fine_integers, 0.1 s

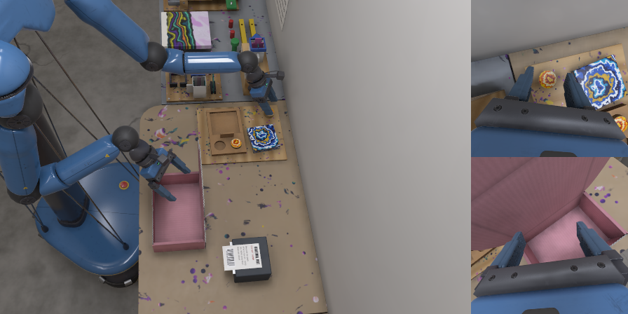R 418 -175 158, 66 -22 -72, -31 -95 0, 94. L 714 233 66, 49 -13 -86, -25 -97 0, 56. Base. Camera 547 -780 1372, 3 51 -86, 100 6 7
41780,-17489,15752,27709,-4488,11269,9400,71400,23284,6551,29476,-3696,7957,5619,0,0,0

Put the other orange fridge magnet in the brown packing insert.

41790,-17476,15753,27707,-4487,11272,9400,71417,23286,6015,29476,-3703,7953,5619,0,-6,-1
